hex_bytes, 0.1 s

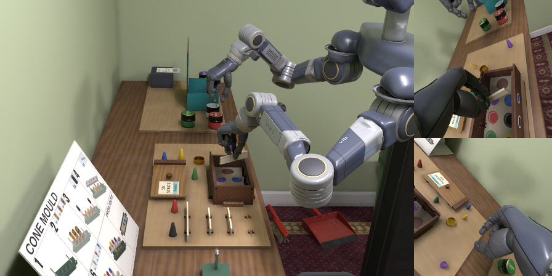R 59 538 1479, 0 100 0, -95 0 -31, 6, tips 15 32 125, 16 61 125, 6 43 75, -10 40 66, -21 39 60. L 106 632 1253, -2 100 2, 55 3 -84, 0, tips 15 -39 124, 24 -53 125, 6 -54 125, -10 -43 56, -22 -42 51. Base. Camera 755, 2 42 91, 100 -4 0

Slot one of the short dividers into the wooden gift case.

800800800800800800F0080080080080080080080080080080080080080080080082B77182080280C89DFFF800800800800800800800800800800800800800800800800800800
